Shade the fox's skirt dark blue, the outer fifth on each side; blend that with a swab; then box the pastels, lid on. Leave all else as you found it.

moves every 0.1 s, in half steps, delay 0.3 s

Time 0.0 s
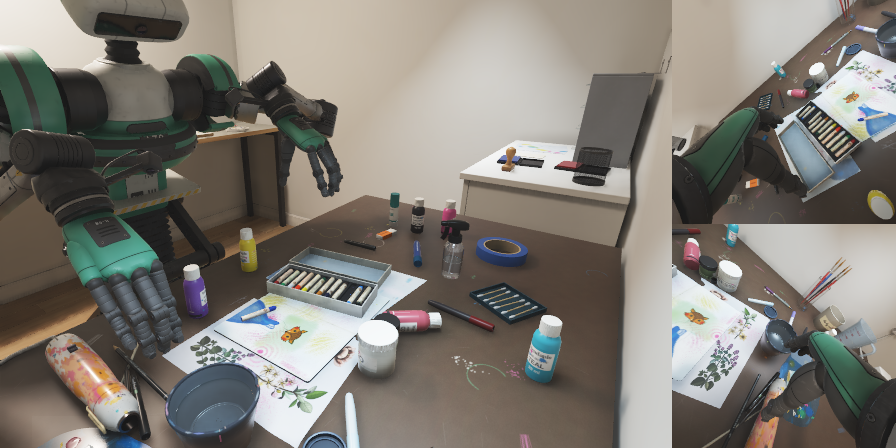C522 R443572351500600500581500441096t515488623i521606624m504606625r487607622l472604602e349564375 L486553434500600500420500559096t515512623i521394624m504394625r488393622l472396602e491531528

hold
Lm500502500
Li498500500m500519499r500511501l500502501
Li496500500m500544485r500542494l502524507
Li495500500m501556462r502564467l506554496
Lm502542456r503552448l507562468
Li498500500m502518468r502524453l504538454
Ll501512465
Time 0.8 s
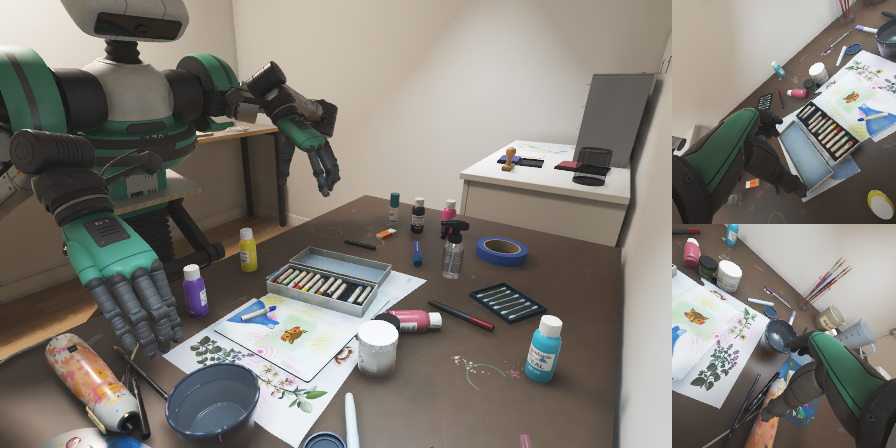C522 R443572351500600500581500441096t515488623i521606624m504606625r487607622l472604602e349564375 L486553434500600500420500559086t515512623i518395624m504427618r487422620l473410608e491531528

Lm500501494l500499484
Lm500500495r500500498
Rt507504501i500503499m500501500 Lr500500499l501500496
Rt537527501i501509496m500509499r500504499 Ll501500498
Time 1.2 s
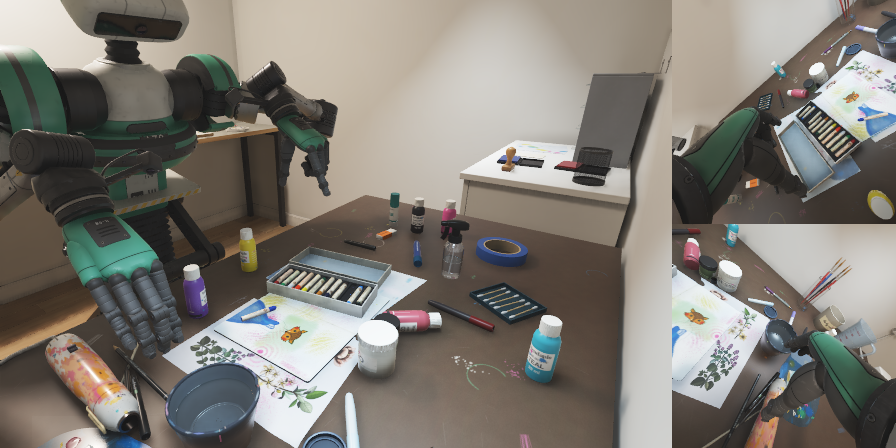C522 R443572351500600500581500441096t515488623i521606624m504606625r487607622l472604602e349564375 L486553434500600500420500559072t515512623i516395624m506456578r490460568l478461564e491531528

Rt558557487i503525486m500522495r499513495l497504497
Rt551582467i505530479m500539482r497528485l494509493
Rt511588453i505530475m500536479r496531480l490516486
Rt486563463i503516485r496522484l491516485
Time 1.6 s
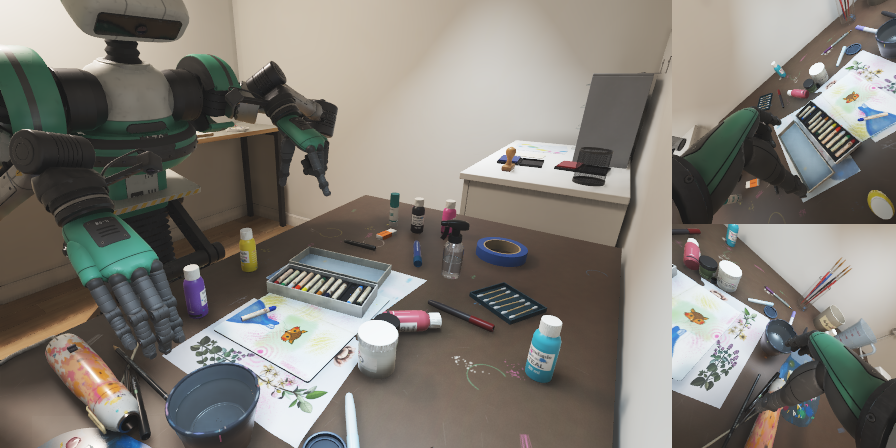C522 R443572351500600500581500441095t538501625i522610622m504612625r487609621l472604602e349564375 L486553434500600500420500559072t515512623i516394624m506456574r490460567l479461560e491531528

Ri501505495m501508493r498509492l494508492
Rt488510495i501502498m501499501
Rt493498506i501493507m500475517r500487510l499499500
Rt491489513i502482514m500418516r503439520l502475513
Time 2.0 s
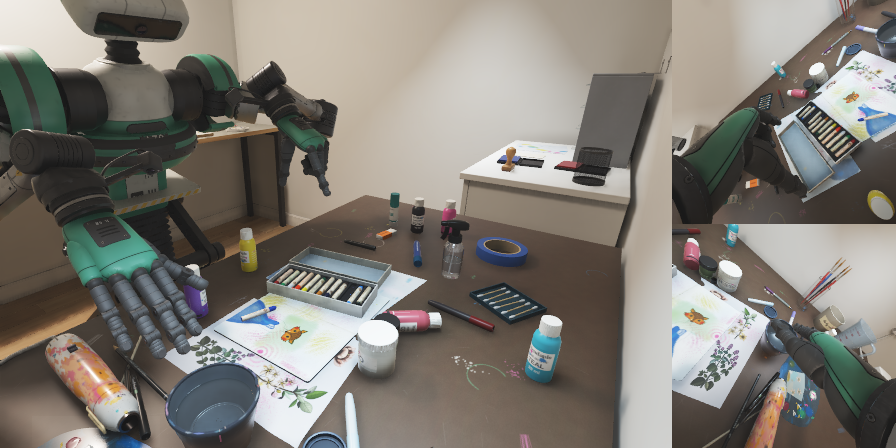C522 R443572351500600500581500441035t566596578i526641601m504651604r483642601l462618591e349564375 L486553434500600500420500559072t515512623i516394624m506456574r490460567l479461560e491531528

Rt484483516i502475518m501394476r506402491l511435504
Rt479482512i502483511m501418445r507413450l516423471
Rt483488506i501489506m501467448r503456439l511449452
Rt490496500i500493503r501493462l507483461
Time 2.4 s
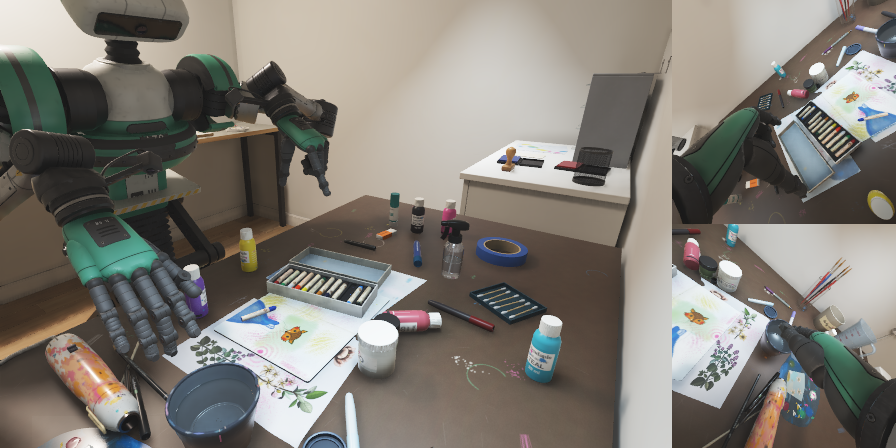C522 R443572351500600500581500441003t553594586i528628612m504596626r485604620l463603602e349564375 L486553434500600500420500559072t515512623i516394624m506456574r490460567l479461560e491531528

Rt496497500m500500493l503500485
Rt499497501i500496501m500501495l501501495
R500490500t500497501l501500498 L500492500e495510496
R500474500l500500498e500478504 L499474502e485518488
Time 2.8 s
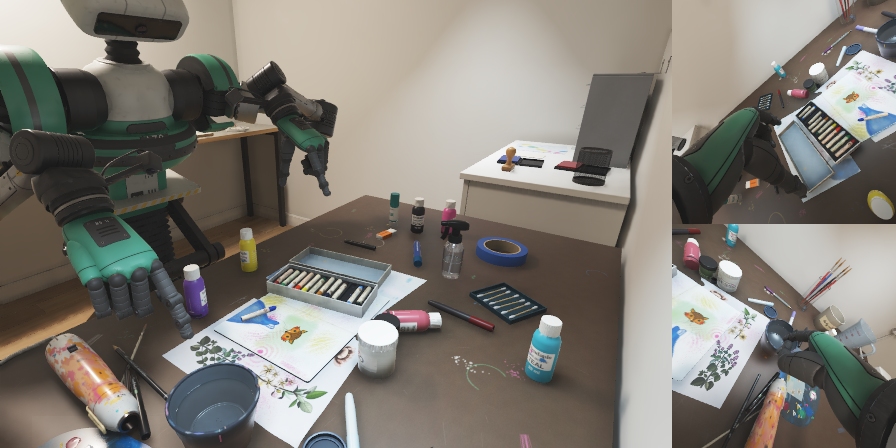C522 R443572351500600500581500441000t533582594i529612621m505539568r490537560l477536559e349564375 L486553434500600500420500559072t515512623i516394624m506456574r490460567l479461560e491531528

R499460502l500500498e499462508 L499458502499500497500e475516487
R497456501e496456511 L497458501e470510484
R497466501e496462511 L497468501500500500500e470512484
R500486500e498478510 L500484500e472524483
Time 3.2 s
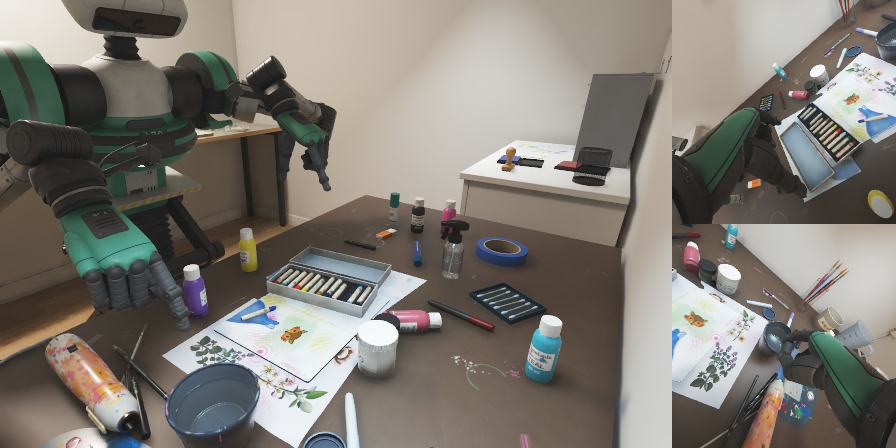C522 R443568350500600500581500441000t533578594i529609621m505540564r490538559l478537556e350562375 L486550434500600500420500560072t515512623i516394624m506456574r490460567l479461560e489533526

L503500499e482528485
R503504499 L503504499502500501500e493518491
hold
hold
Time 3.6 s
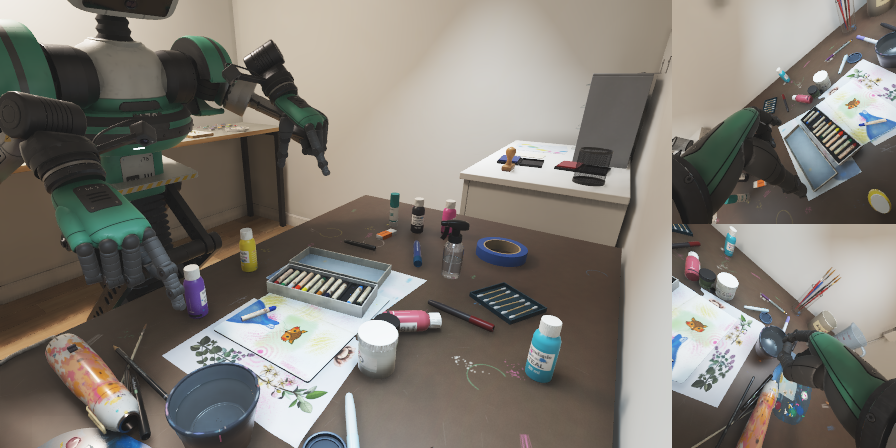C522 R443562351500600500581500441000t533578594i529609621m505540564r490538559l478537555e349554377 L486544434500600500420500560072t515512623i516394624m506456574r490460567l479461560e483536523

R497498501
B502498501
L500500500 B509492502
B519485504
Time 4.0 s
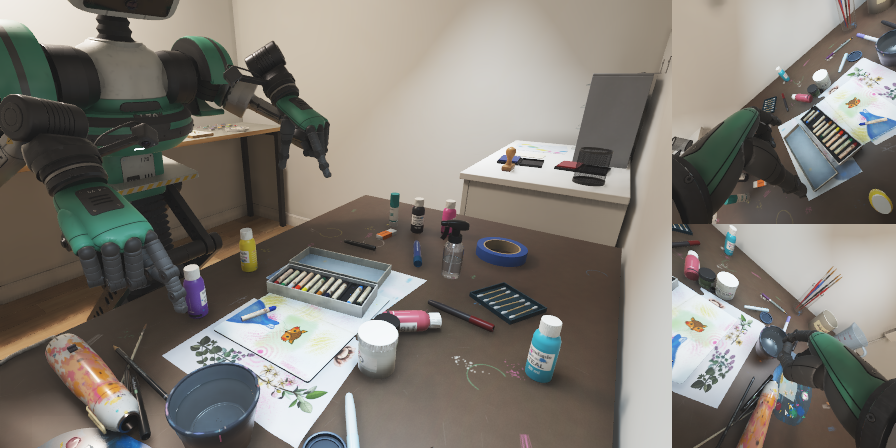C522 R443563351500600500581500441000t533578594i529609621m505540564r490538559l478537555e350554377 L486544434500600500420500560072t515512623i516394624m506456574r490460567l479461560e482538522

B527479506
B531475508
B531475508
B527478507
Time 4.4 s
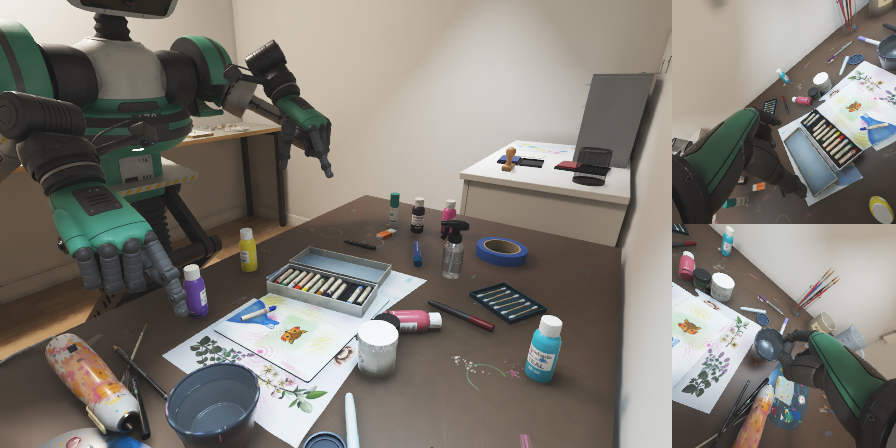C522 R445562345500600499581500442000t533578594i529609621m505540564r490538559l478537555e351554372 L488544430500600500419500559072t515512623i516394624m506456574r490460567l479461560e483538518

B519484505
B509492503
hold
hold
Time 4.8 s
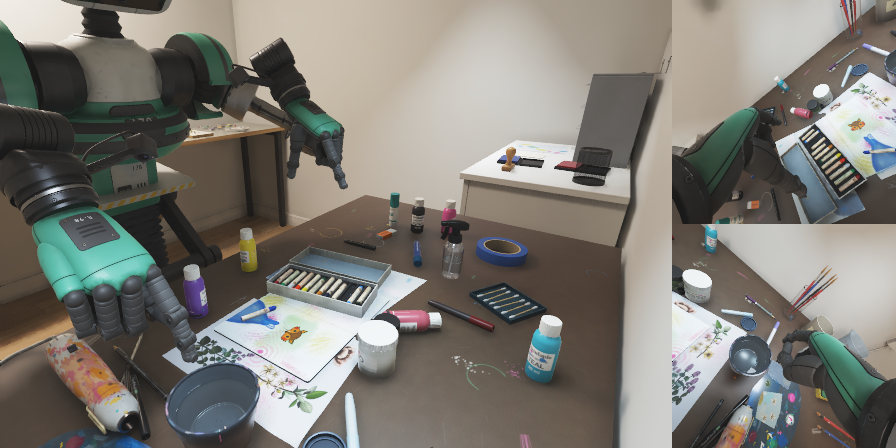C522 R453563330499600500582501443000t533578594i529609621m505540564r490538559l478537555e358554356 L494545415500600501418499557072t515512623i516394624m506456574r490460567l479461560e486538504

hold
hold
hold
hold
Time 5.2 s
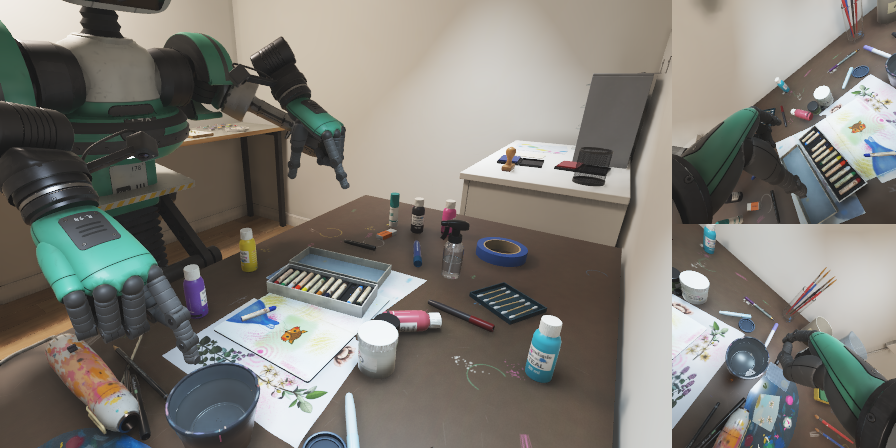C522 R453562330500600500583500444000t533578594i529609621m505540564r490538559l478537555e359554353 L494544415500600500418500557072t515512623i516394624m506456574r490460567l479461560e487538502

hold
hold
hold
R501502509499498497500 L496504499500502500500t500499500i500501500
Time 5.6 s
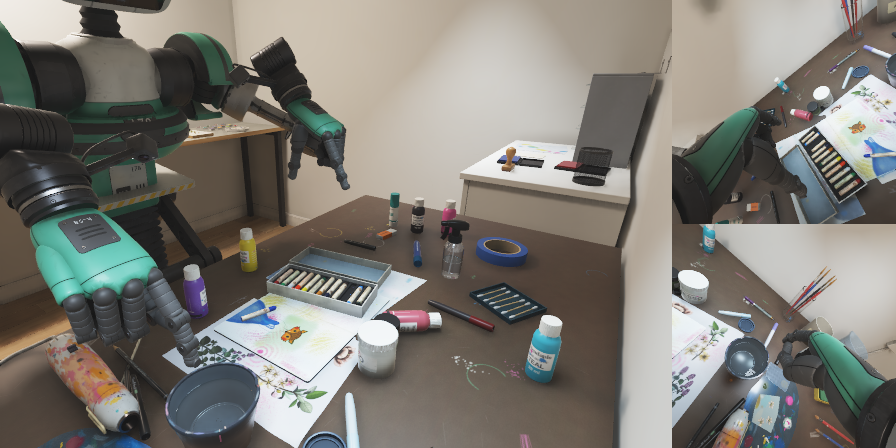C522 R454563329500600500583500444000t533578594i529609621m505540564r490538559l478537555e359554353 L494544414500600500418500557072t515512623i516394624m506456574r490460567l479461560e487538502

R505504521498496495500 L491510497500504500500t500494502i500506502
R507506539495490492500 L481520493500506500500t500489501i500511501
R510508555492486486500 L474530488500510500500t500486500i500515498
R511512562491486484500 L469538486500512500500t500488498i500512496
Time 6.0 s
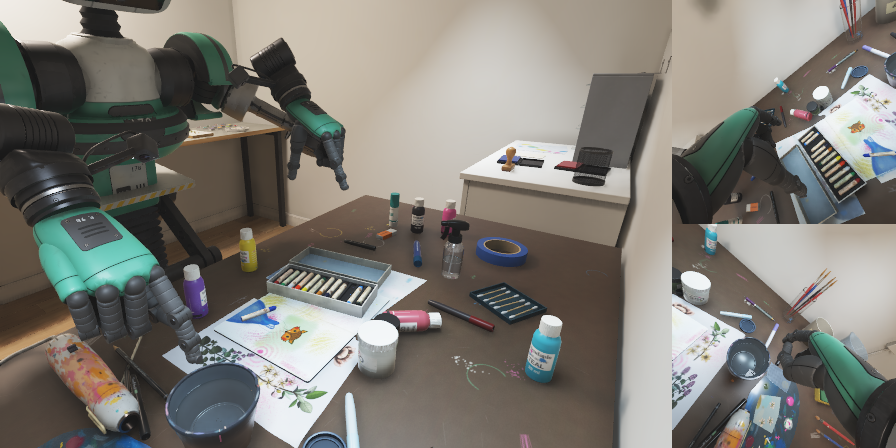C522 R454563331501600499583499444000t533578594i529609621m505540564r490538559l478537555e359554353 L494545414500600500418500558071t515511623i516396624m506456574r490460567l479461560e487538502

R512512560493486485500 L465542485500514500500t500491493i500510489
R510508547495490490500 L463544484500514500500t500490487i500511484
R506504530496494492500 L463544484500514500500t501490485i501511487
R501502513 L463544484498514499500t501490488i501510493
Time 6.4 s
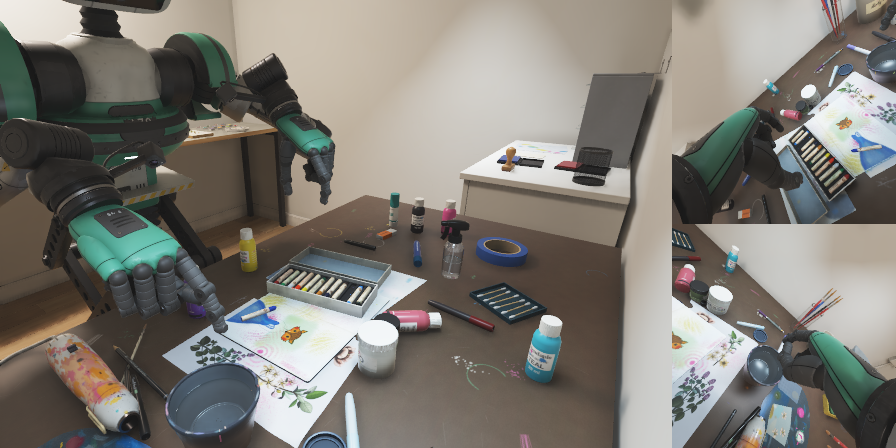C522 R457565342511599494587488453000t533578594i529609621m505540564r490538559l478537555e355558357 L488552412500600501423500564047t515496623i516412622m506456574r490460567l479461560e485541503

L461544484498516499500t501488494i501510499
R500500500 L461544484500516500500t501490498i501505500
L463544484500514500500t501492500i501505500
L463544484499514502500t499501500i500502499r500500499
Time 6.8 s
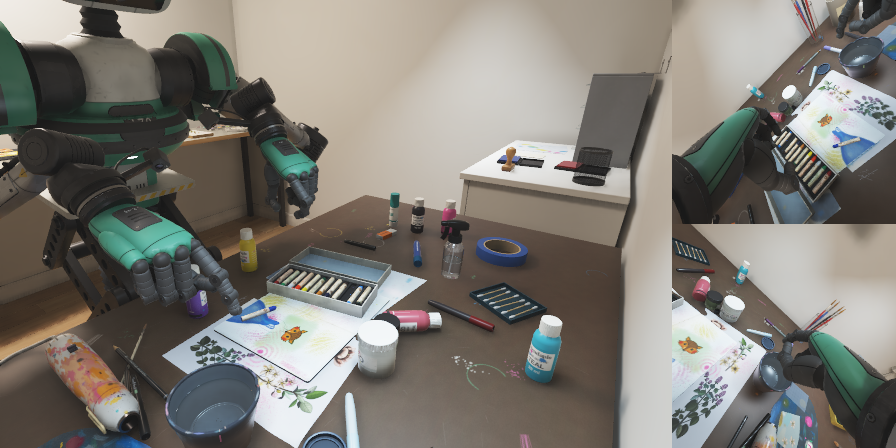C522 R458566347516598493588483457000t533578594i529609621m505540564r490538559l478537555e352560360 L480562408500600500430500572027t517483608i516426608m506456574r490460567l479461560e482545503

L463544484499514502500t499497498i501508497m500500498r500499498l500500498
L467540486500512500500t500502499i500502500m500501500r500499500l500500499
L473532488498512499500t501497500
L479522492498508499500t501498500i500502500m500500501r500500501
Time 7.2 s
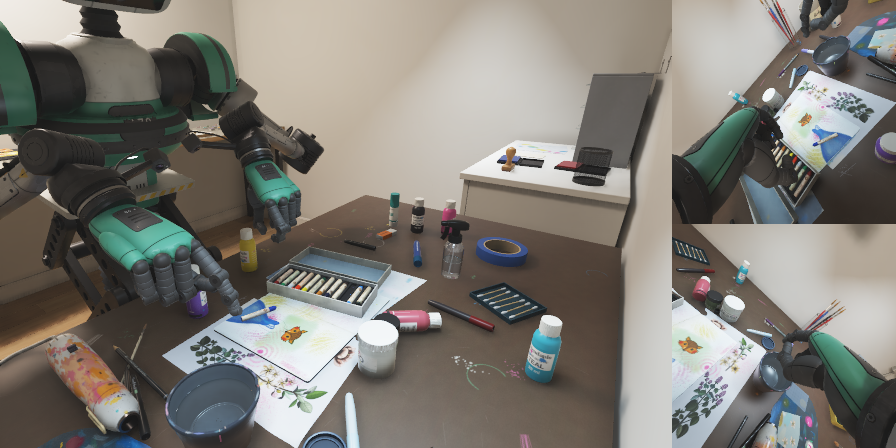C522 R458566347516598493588483457000t533578594i529609621m505540564r490538559l478537555e352560360 L472571405500600500439500579017t517476607i517432607m506456574r490460566l479461560e479549503

L487516495500504500500t501491497i502509496m500500498r500500497l500500498
L494506498500502500500t500499500i500499500m500500501r500501500l500500501
Lt500500501m500500501
Lr500500502
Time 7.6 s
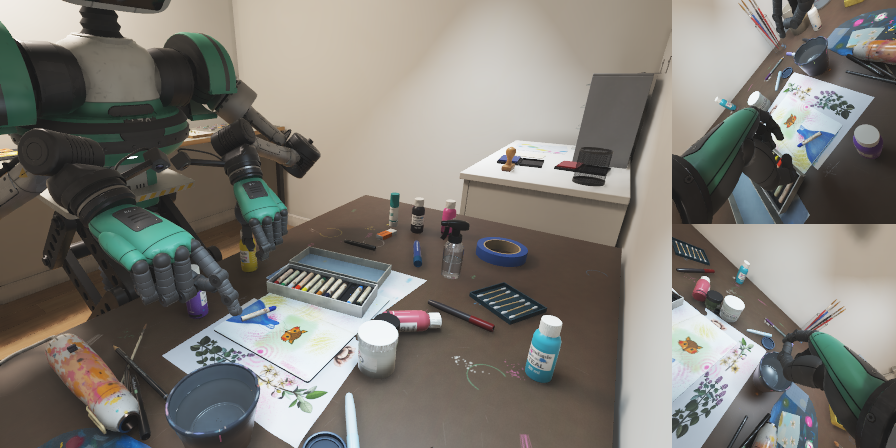C522 R458566347516598493588483457000t533578594i529609621m505540564r490538559l478537555e352560360 L466578403500600500444500583012t517473606i518436607m506457574r490460566l479461559e477552503

Lt500501501
L501502498
L505516493
L509534486500502500500e498502499
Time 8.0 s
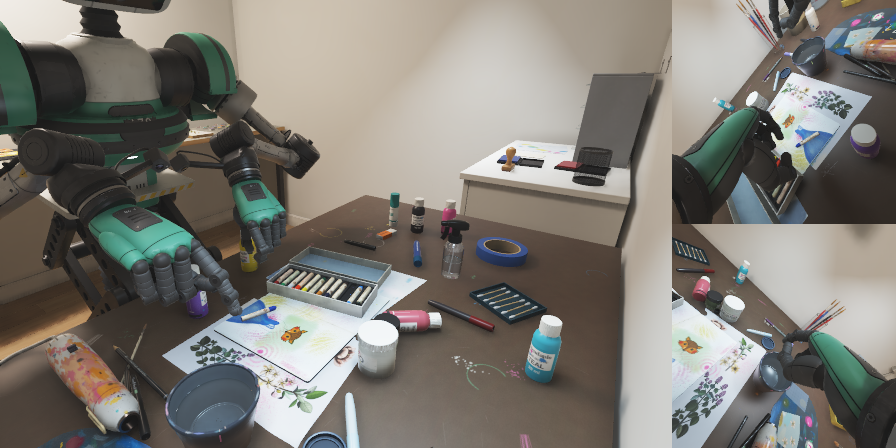C522 R458566347516598493588483457000t533578594i529609621m505540564r490538559l478537555e352560360 L466578402500600500445500584011t517472606i518434607m506457574r490460566l478461560e477552503

L515556478e497504497
L519568473500502500500
L517568478
L512560485
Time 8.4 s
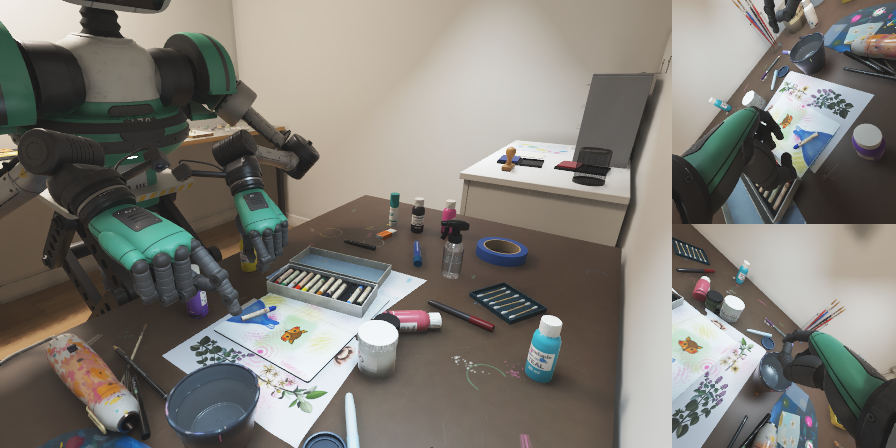C522 R458566347516598493588483457000t533578594i529609621m505540564r490538559l478537555e352560360 L467584400500600500446500584011t517472606i518434607m506457574r490460567l478461560e476552502

L505544493
L501528498
L500512500
hold
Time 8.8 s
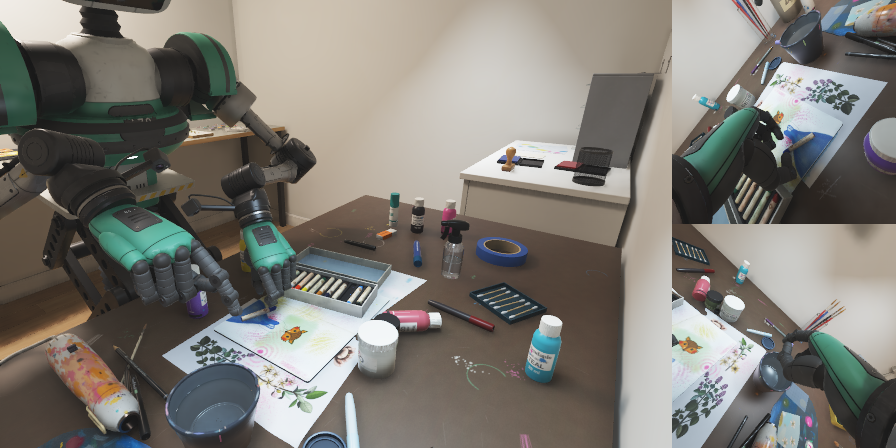C522 R458566347516598493588483457000t533578594i529609621m505540564r490538559l478537555e352560360 L470598396500600501446500584011t517472606i518434607m506457574r490460567l478461560e474555501

L500500500500502500500
hold
L500500500500500500500
hold
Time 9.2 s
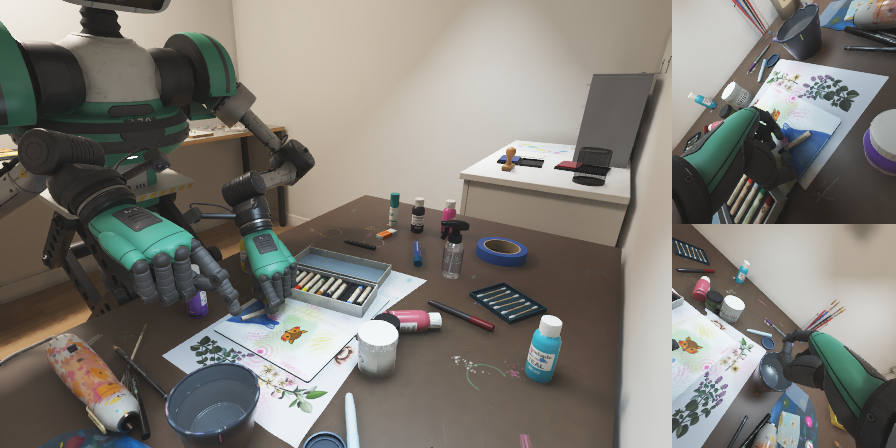C522 R458566347516598493588483457000t533578594i529609621m505540564r490538559l478537555e352560360 L470600396500600500446500584011t517472606i518434607m506457574r490460567l478461560e473556501

L499502502
L499506502
L500510500
L500510500
L500510500
L500510500
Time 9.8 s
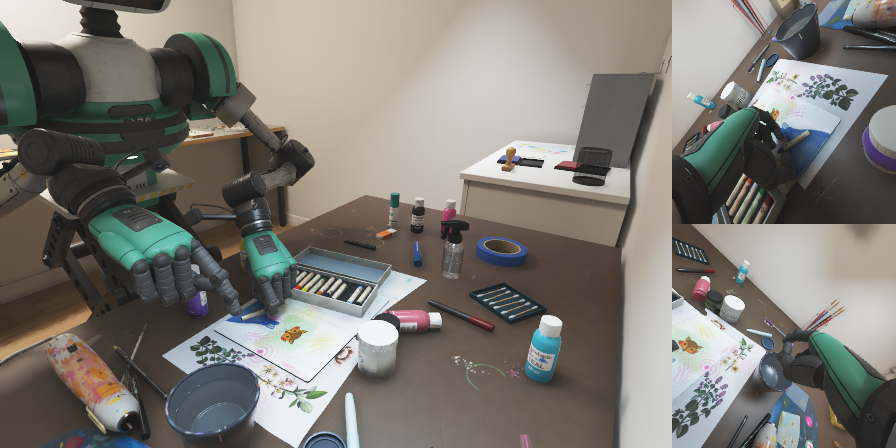C522 R458566347516598493588483457000t533578594i529609621m505540564r490538559l478537555e352560360 L470601396500600500447500585011t517472606i518434607m506457574r490460567l478461560e473556501

L500510500
L500510500
L500500500
Li500500501
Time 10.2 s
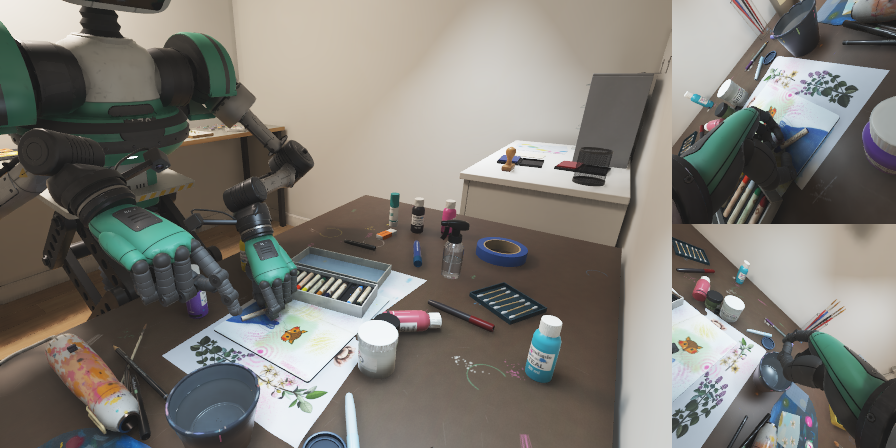C522 R458566347516598493588483457000t533578594i529609621m505540564r490538559l478537555e352560360 L470603396500600500447500585011t517472606i518434607m506457574r490460567l478461560e472556501

hold
hold
hold
Li499499501
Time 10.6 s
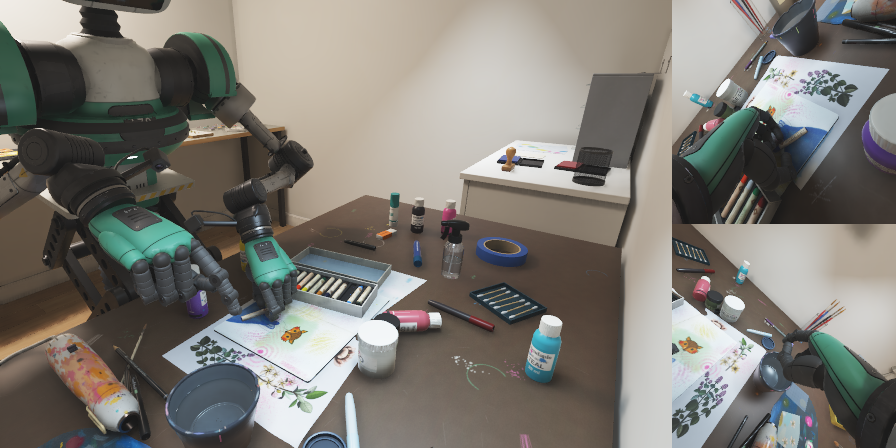C522 R458566347516598493588483457000t533578594i529609621m505540564r490538559l478537555e352560360 L470604396500600500447500585011t517472606i518434607m506457574r490460567l478461560e472557502

L500500500t500498500i500501501
Lt500495500i500505500
hold
Li500505500
Lt500498500i500505500
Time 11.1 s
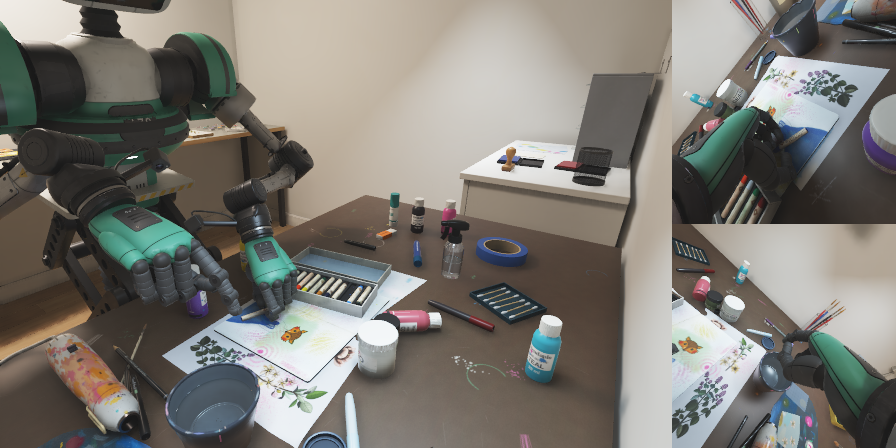C522 R458566347516598493588483457000t533578594i529609621m505540564r490538559l478537555e352560360 L470604396500600500447500585011t517472606i517435608m506457574r490460567l478461560e472557501

hold
Lt500498500i500505500
Lt500497500i500505500
hold
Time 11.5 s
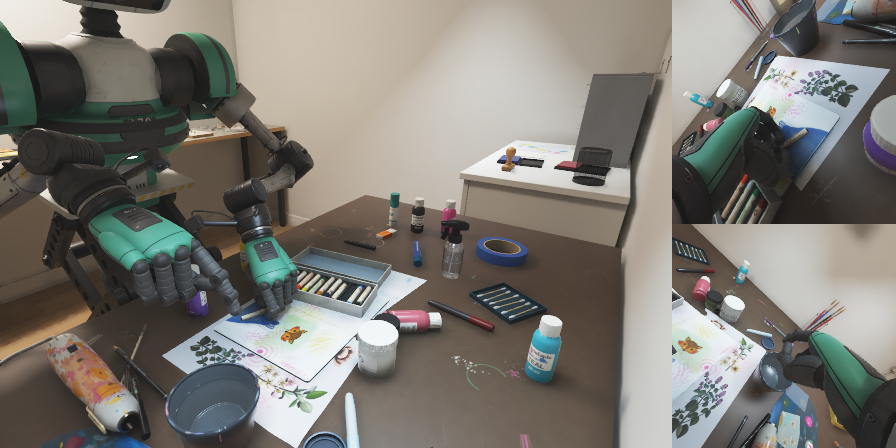C522 R458566347516598493588483457000t533578594i529609621m505540564r490538559l478537555e352560360 L470604396500600500447500585003t517467606i518440608m506457574r490460567l478461560e472557501

Lt500501499i500500499
Lt501499498i501502498m500500499r500500498l501500499
Lt501496497i501504497m500500497r500500497l501500497
Li501505498
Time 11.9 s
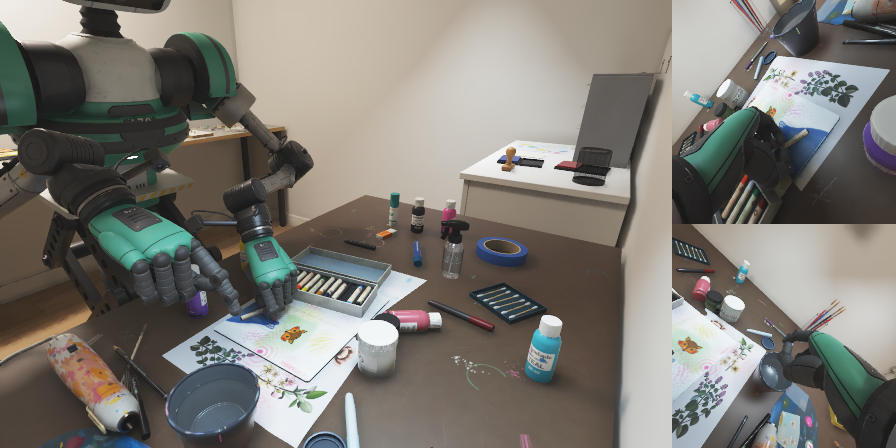C522 R458566347516598493588483457000t533578594i529609621m505540564r490538559l478537555e352560360 L470603396500600500447500585000t517465607i519444608m506457574r490460567l478461560e472557501

Lt500495498i500505498m500500497r500500497l501500497
L500500500t500495498m500500497r500500497l501500497
Li501505498m500500497
Lt501494498m500500497r500500497l500500498
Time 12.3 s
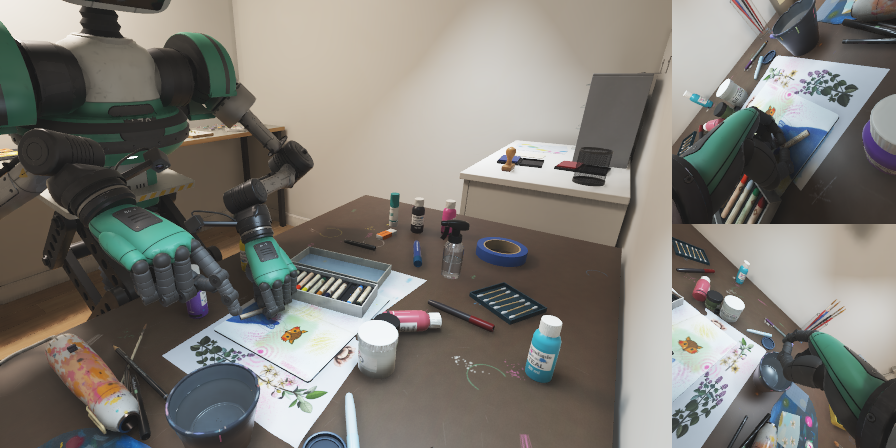C522 R458566347516598493588483457000t533578594i529609621m505540564r490538559l478537555e352560360 L470604396500600500447500585000t518464605i519445607m506457572r490460564l479461558e472557501

L500502500m500500497l500500498
hold
Lm500500497r500499497l500499498
hold
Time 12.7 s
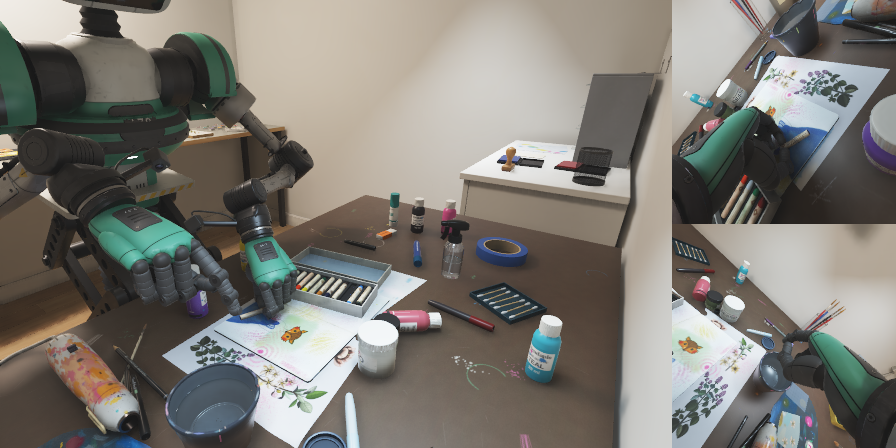C522 R458566347516598493588483457000t533578594i529609621m505540564r490538559l478537555e352560360 L470604396500600500447500585000t518464606i519446607m506457568r490460561l479461555e472557501

hold
L499496502i501506497m500499498r500499499l500499499
L499486502
L506470502
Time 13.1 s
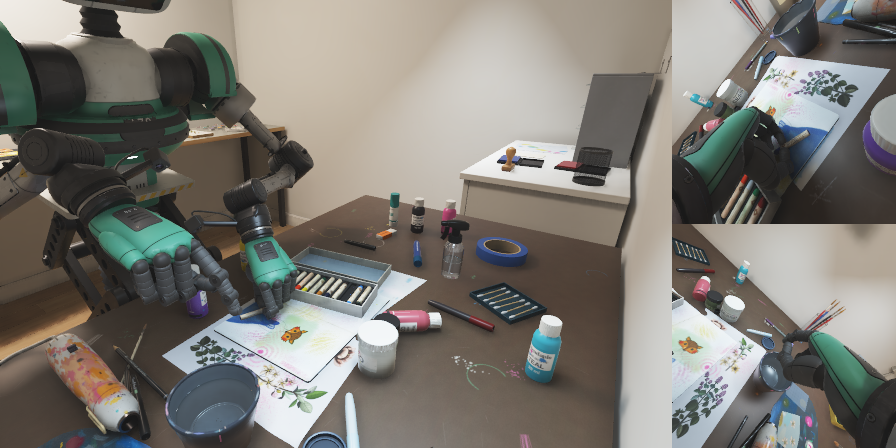C522 R458566347516598493588483457000t533578594i529609621m505540564r490538559l478537555e352560360 L470604396500600500447500585000t518464606i519446607m506457565r490459557l479460552e472557502

L516456504m500499499r499499499l500499499
L531450509501496498500
L543452516503492499500
L555466518506482496500
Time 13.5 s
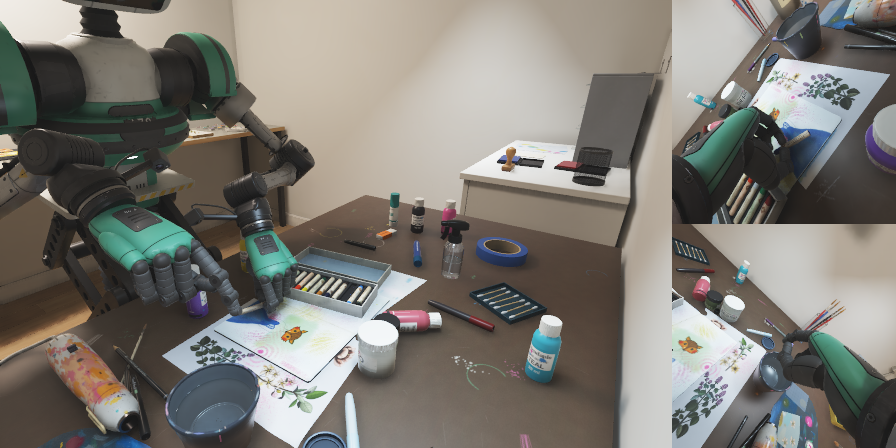C522 R458566347516598493588483457000t533578594i529609621m505540564r490538559l478537555e352560360 L471599396500600500447500585000t518464606i519446608m506456563r490459557l478459551e473556502

L561482520509474493500
L564494522510470491500
L569498521510466491500
L569500521512466492500e510490485
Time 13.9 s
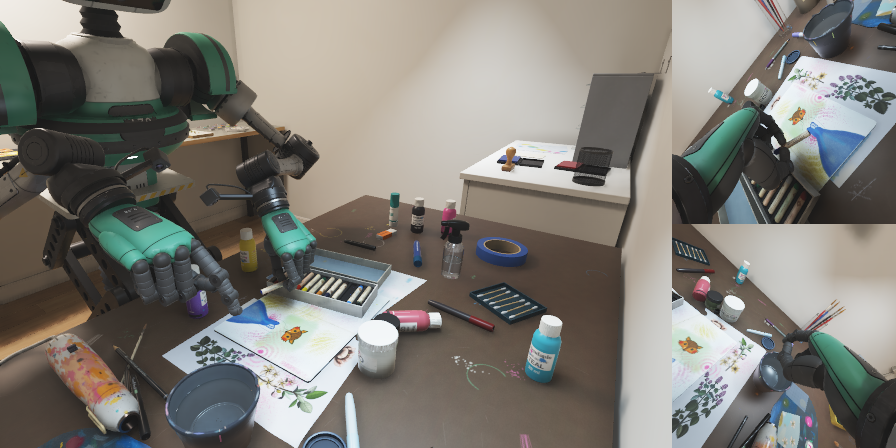C522 R458566347516598493588483457000t533578594i529609621m505540564r490538559l478537555e352560360 L481591400502600503439499579000t518464606i519446608m506455562r490458556l478458551e476552503

L566500522512466492500
L564500522510468491500
L559500520510470491500
L546498515507478492500
